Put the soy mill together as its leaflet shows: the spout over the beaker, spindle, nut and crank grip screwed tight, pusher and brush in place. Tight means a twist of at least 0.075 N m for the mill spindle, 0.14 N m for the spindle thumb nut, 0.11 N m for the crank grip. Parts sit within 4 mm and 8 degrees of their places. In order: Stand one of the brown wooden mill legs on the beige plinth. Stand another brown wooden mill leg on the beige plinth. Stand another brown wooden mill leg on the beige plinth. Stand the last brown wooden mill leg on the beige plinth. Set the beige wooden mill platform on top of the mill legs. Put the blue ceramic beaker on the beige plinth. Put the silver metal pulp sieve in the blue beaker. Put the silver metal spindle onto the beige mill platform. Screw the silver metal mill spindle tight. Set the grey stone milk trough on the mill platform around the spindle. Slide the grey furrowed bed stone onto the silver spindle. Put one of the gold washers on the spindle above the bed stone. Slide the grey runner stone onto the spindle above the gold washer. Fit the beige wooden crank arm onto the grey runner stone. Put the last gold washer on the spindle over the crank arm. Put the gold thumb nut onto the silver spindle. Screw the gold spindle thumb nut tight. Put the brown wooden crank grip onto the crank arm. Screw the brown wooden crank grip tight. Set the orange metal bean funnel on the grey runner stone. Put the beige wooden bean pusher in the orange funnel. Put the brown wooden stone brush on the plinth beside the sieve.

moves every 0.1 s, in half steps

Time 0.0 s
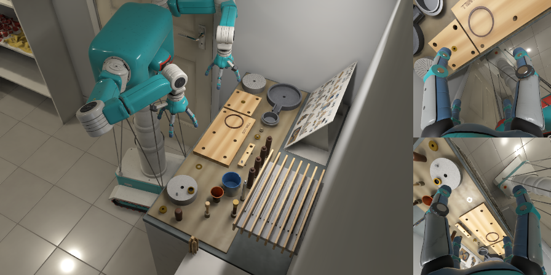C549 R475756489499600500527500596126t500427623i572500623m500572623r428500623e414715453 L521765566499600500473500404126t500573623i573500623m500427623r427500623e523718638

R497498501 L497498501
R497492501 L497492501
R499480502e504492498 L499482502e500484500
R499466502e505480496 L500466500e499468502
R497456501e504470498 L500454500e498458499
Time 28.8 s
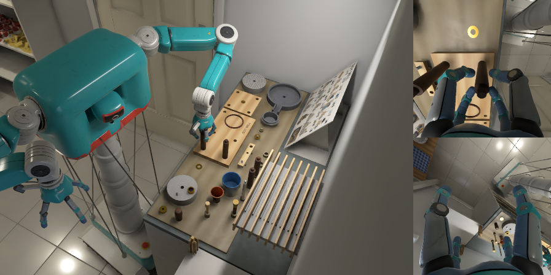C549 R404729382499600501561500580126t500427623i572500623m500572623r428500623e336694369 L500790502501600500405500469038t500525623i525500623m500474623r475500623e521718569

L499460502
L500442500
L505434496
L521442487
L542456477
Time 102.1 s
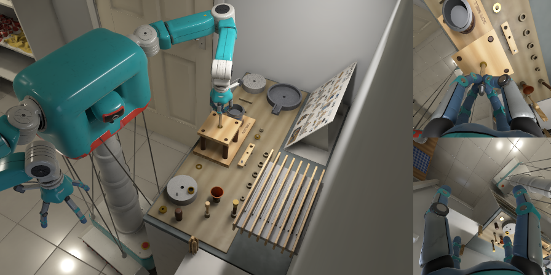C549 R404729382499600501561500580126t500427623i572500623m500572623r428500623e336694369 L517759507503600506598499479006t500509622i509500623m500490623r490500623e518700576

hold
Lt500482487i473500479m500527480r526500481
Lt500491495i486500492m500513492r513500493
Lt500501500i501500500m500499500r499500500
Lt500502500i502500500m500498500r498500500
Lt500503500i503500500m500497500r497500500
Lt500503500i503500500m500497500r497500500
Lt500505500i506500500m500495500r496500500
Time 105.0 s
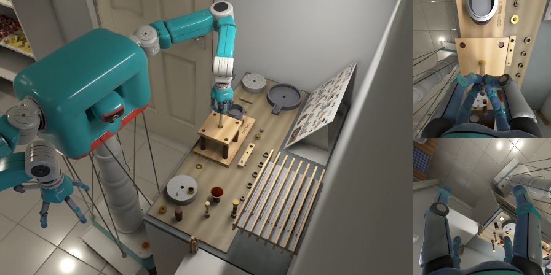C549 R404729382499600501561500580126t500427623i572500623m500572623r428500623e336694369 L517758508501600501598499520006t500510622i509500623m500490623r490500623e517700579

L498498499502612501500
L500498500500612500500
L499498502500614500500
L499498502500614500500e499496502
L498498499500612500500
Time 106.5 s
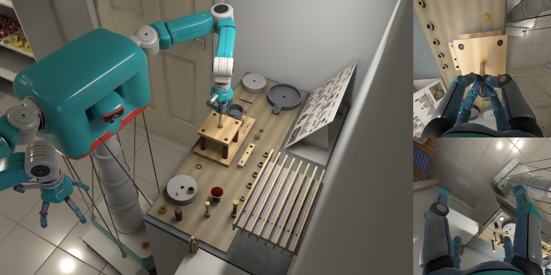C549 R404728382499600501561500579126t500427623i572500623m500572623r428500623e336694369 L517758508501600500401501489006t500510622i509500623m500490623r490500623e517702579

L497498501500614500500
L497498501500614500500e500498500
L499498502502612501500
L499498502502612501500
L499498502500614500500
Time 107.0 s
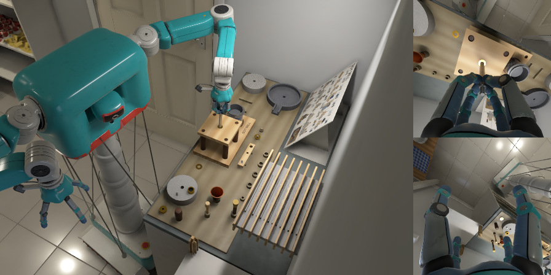C549 R404729382499600501561500580126t500427623i572500623m500572623r428500623e336694369 L517759508500600500443500582006t500510622i509500623m500490623r490500623e518703579

L499498502500606500500t500486491i477500484m500523484r523500485
L499496502501564498500t500495498i491500496m500509496r508500496
L499496502501522498500t500501500i501500500m500499500r499500500
Lt500502500i502500500m500498500r498500500
Lt500503499i503500499m500497499r497500499
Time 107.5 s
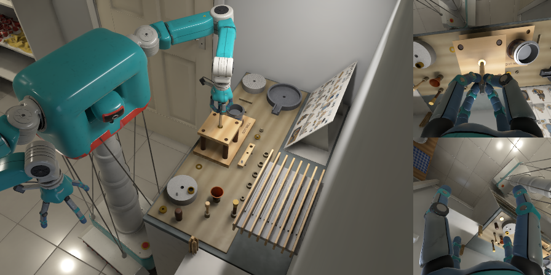C549 R404729382499600501561500580126t500427623i572500623m500572623r428500623e336694369 L517758508501600501480500598011t500512623i512500623m500488623r487500623e518703579

Lt500504499i504500499m500496499r497500499
Lt500505500i506500500m500495500r496500500
Lt500503501
hold
Lt500501501i501500500
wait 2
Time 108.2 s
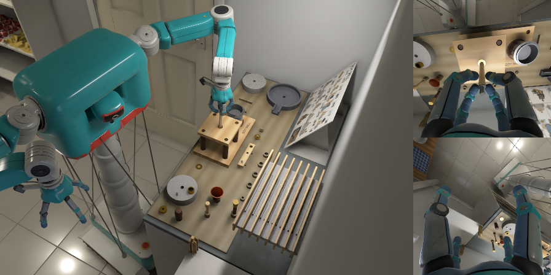C549 R404729382499600501561500580126t500427623i572500623m500572623r428500623e336694369 L517758508501600501480500598021t500517623i517500623m500483623r483500623e518703579

L497498501500452500500
L497498501499404502500e499492502
L500498500497388501500
L500496500498386499500
L499498502500388500500
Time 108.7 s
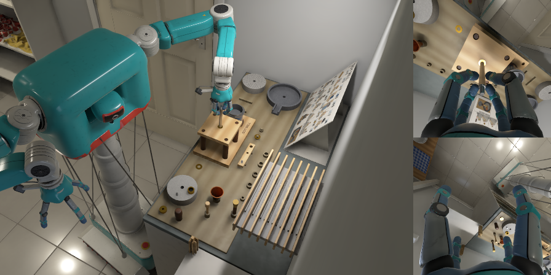C549 R404729382499600501561500580126t500427623i572500623m500572623r428500623e336694369 L517758508500600500416500554021t500517623i517500623m500483623r483500623e517702580

L499498502500388500500
L500498500498386499500
L498498499498386499500e500496500
L497498501500386500500
L499496502500388500500
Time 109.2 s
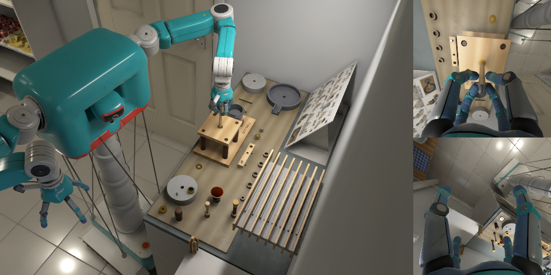C549 R404728382499600501561500580126t500427623i572500623m500572623r428500623e336693369 L517758508501600500412501452021t500517623i517500623m500483623r483500623e517702579

L499496502498388499500
L499498502498386499500e498492499
L499498502498386499500
L500496500498386499500
L500496500500386500500
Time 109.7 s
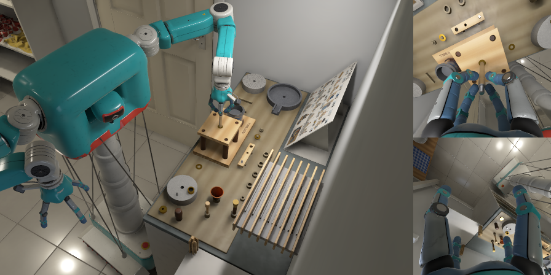C549 R404729382499600501561500579126t500427623i572500623m500572623r428500623e336694369 L517758508501600500502500400021t500517623i517500623m500483623r483500623e517701580

L499498502500386500500
L499498502498388499500
L499498502498388499500e498490499
L499498502500386500500
L497496501500386500500
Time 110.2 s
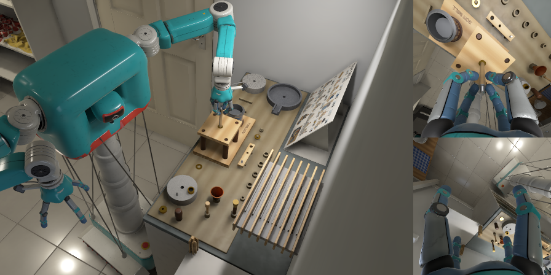C549 R404729382499600501561500580126t500427623i572500623m500572623r428500623e336694369 L517758508501600501589499454021t500517623i517500623m500483623r483500623e517700579

L497498501500386500500
L499498502498386499500t500496500i496500500m500504500r504500500
L499498502498388499500t500495500m500505500
L499496502500396500500t500495500i495500500m500505500r505500500
L499498502500434500500t500495500i495500500m500505500r505500500
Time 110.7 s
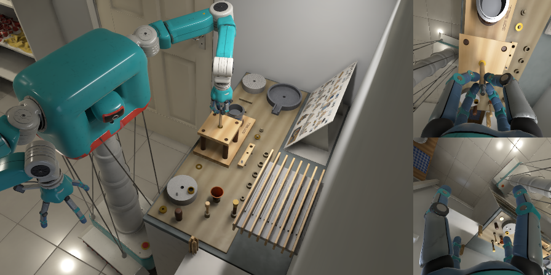C549 R404728382499600501561500580126t500427623i572500623m500572623r428500623e336694369 L517758508501600501584499555013t500513623i514500623m500486623r486500623e517700579

L500498500500476500500t500495500i495500500m500505500r505500500
Lt500498500i495500500m500506500r501500500
Lt500498499i498500499m500503499r503500499
Lt500490494i487500492m500515491r515500492
Lt500482488i477500483m500524482r525500483
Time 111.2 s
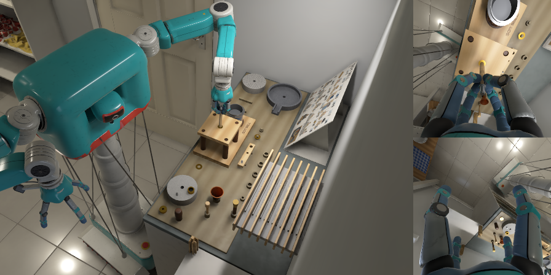C549 R404729382499600501561500580126t500427623i572500623m500572623r428500623e336694369 L517758508500600501577499563008t500510623i510500623m500490624r489500624e517700579

Lt500483489i478500485m500523484r524500484
Lt500484490i480500486r523500485
L497498501500526500500t500485491i480500487
L497498501500572500500
L497498501500602500500e500498500
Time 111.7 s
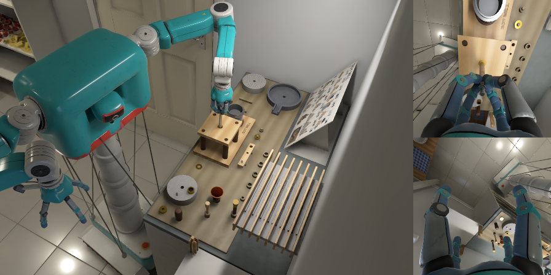C549 R404729382499600501561500580126t500427623i572500623m500572623r428500623e336694369 L517759508501600501595499532007t500510623i509500622m500490623r489500623e517700579

L499498502502612501500
L499498502502614501500t500483489i477500484m500525482r525500482
L498498499500614500500t500481487i475500481m500527479r528500479
L497498501500614500500t500479486i472500479m500530477r530500477
L497498501500614500500m500529477
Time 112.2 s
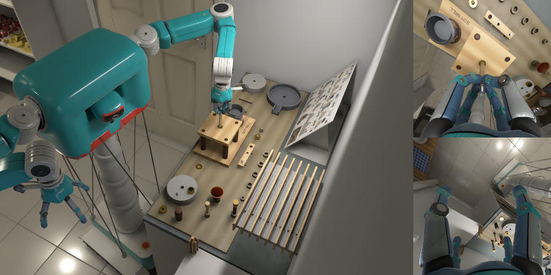C549 R404729382499600501561500580126t500427623i572500623m500572623r428500623e336694369 L517759508501600501573500431006t500510623i509500622m500490623r490500623e517701579

L497498501500612500500e499498502
L499498502502614501500
L499498502502614501500
L499498502500612500500
L499498502500614500500
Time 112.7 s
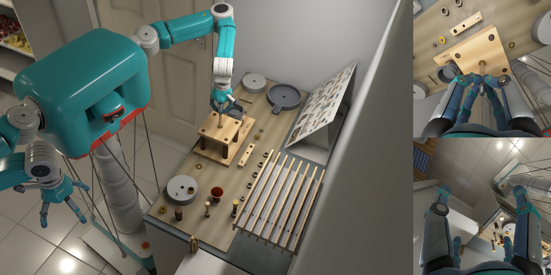C549 R404729382499600501561500580126t500427623i572500623m500572623r428500623e336694369 L517759508501600500474500403006t500509623i509500622m500490623r490500623e517701580

L497498501500614500500e500500500
L497498501500612500500
L499498502500614500500
L499498502502614501500
L499498502503612499500
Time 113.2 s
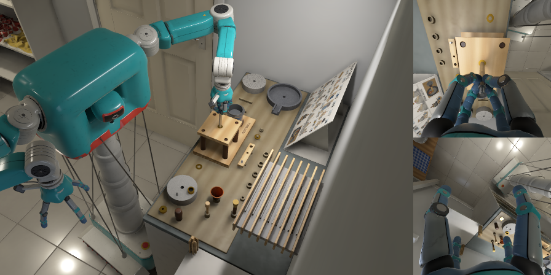C549 R404729382499600501561500580126t500427623i572500623m500572623r428500623e336694369 L517759508500600500403500477006t500509623i509500622m500490623r490500623e517702580

L499498502500614500500e499498497
L499498502500614500500
L499496502500612500500
L499498502502614501500
L499498502502614501500
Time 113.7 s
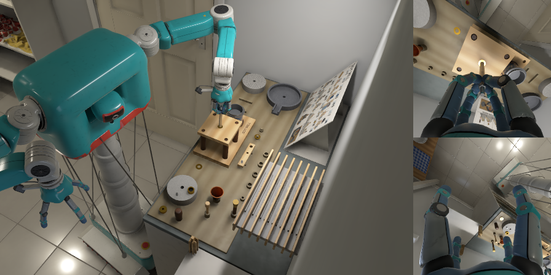C549 R404728382499600501561500580126t500427623i572500623m500572623r428500623e336694369 L517759508500600501434500575006t500509623i509500622m500490623r490500623e517703580

L499498502500614500500
L499496502500588500500t500489493i485500491m500516490r517500490
L499496502500542500500t500499500i499500500m500501500r501500500
Lt500501500i501500500m500499500r499500500
Lt500503500i502500500m500498500r498500500
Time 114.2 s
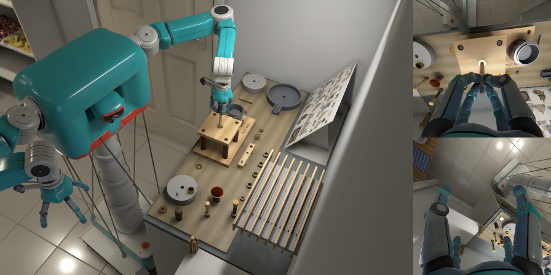C549 R404729382499600501561500580126t500427623i572500623m500572623r428500623e336694369 L517759508500600500480500598010t500511623i511500623m500488624r488500624e517704580

Lt500503499i503500499m500497499r497500499
Lt500504499i505500499m500496499r496500499
Lt500504500i505500500m500496500
Lr497500500
Li502500501
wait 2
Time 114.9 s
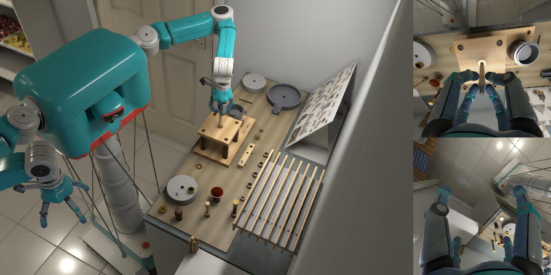C549 R404729382499600501561500580126t500427623i572500623m500572623r428500623e336694369 L517759508500600500479500598020t500517623i517500623m500484623r483500623e517704580

L499498502500452500500e499492497
L498498499500404500500
L498496499498388499500
L499498502498386499500
L499498502500386500500
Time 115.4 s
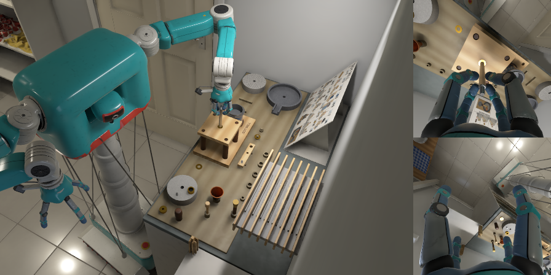C549 R404729382499600501561500580126t500427623i572500623m500572623r428500623e336694369 L517759508500600500416500554020t500517623i517500623m500483623r483500623e517703580

L498496499500388500500
L498496499498388499500e499494497
L500498500498386499500
L499498502498386499500
L499498502498388499500
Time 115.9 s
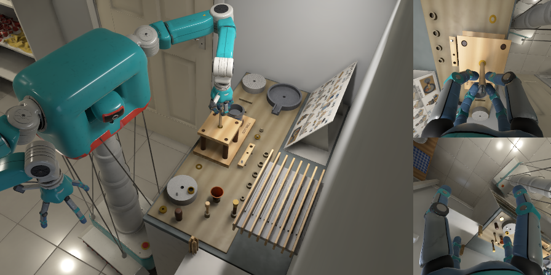C549 R404729382499600501561500580126t500427623i572500623m500572623r428500623e336694369 L517759507501600500413501451020t500517623i517500623m500483623r483500623e517702580

L500496500500388500500e500492500
L500496500500386500500
L499498502498386499500
L499498502498386499500
L501498503500386500500
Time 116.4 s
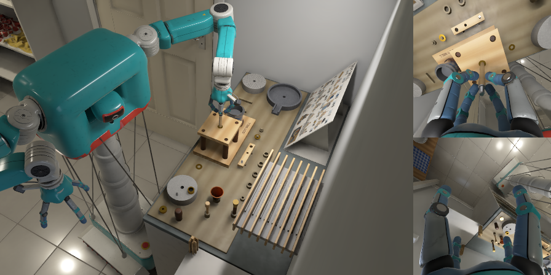C549 R404729382499600501561500580126t500427623i572500623m500572623r428500623e336694369 L517759508501600500502500400020t500517623i517500623m500483623r483500623e517701579

L499498502500388500500
L499498502498388499500e498490499
L499498502498386499500
L499496502500386500500
L499496502500388500500
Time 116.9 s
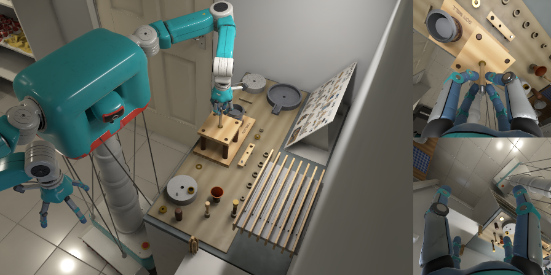C549 R404729382499600501561500580126t500427623i572500623m500572623r428500623e336694369 L518759508501600501589500454020t500517623i517500623m500483623r483500623e517700579

L500498500498388499500
L497498501498386499500t500496500i496500500m500504500r503500500
L497498501500386500500t500495500i495500500m500505500r504500500
L499498502500394500500i495500500m500505500r504500500
L499498502500436500500t500495500i495500500m500506500r505500500
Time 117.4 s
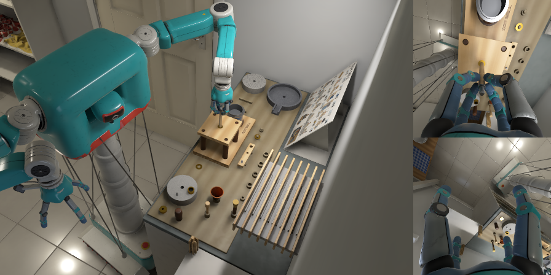C549 R404729382499600501561500580126t500427623i572500623m500572623r428500623e336694369 L517759508501600501584499555012t500512623i513500623m500487623r486500623e517700579

L499498502500478500500t500495500i495500500m500506500r505500500
Lt500497500i495500500m500501499r505500500
Lt500496498i494500497m500508496r505500497
Lt500488492i482500488m500520487r517500489
Lt500481487i473500479m500530479r527500480
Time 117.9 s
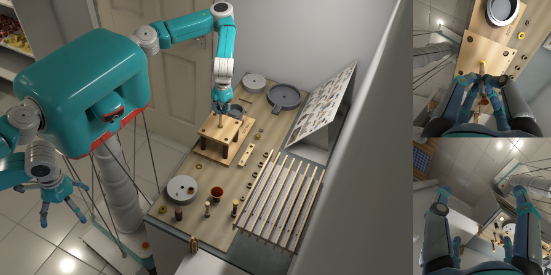C549 R404729382499600501561500580126t500427623i572500623m500572623r428500623e336694369 L517759508500600501578499563007t500509623i510500623m500489623r489500623e517700579

Lt500479484i470500476m500532475r529500477
Lt500480485i471500477r528500478
L497496501500526500500t500480486m500531476e500496500
L498496499500572500500r528500479
L500496500500602500500
L500496500500612500500
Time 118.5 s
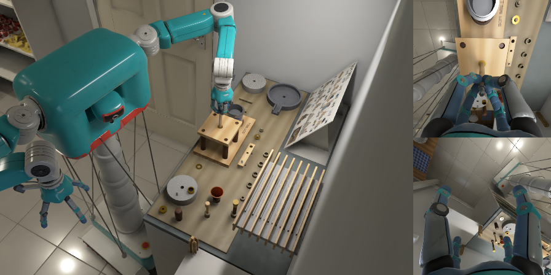C549 R404729382499600501561500580126t500427623i572500623m500572623r428500623e336694369 L518759508501600501598499521006t500509622i509500623m500489623r490500622e517700579

L498496499500614500500e500498500
L497496501501612498500
L497496501501612498500
L497496501502614501500
L497496501502614501500
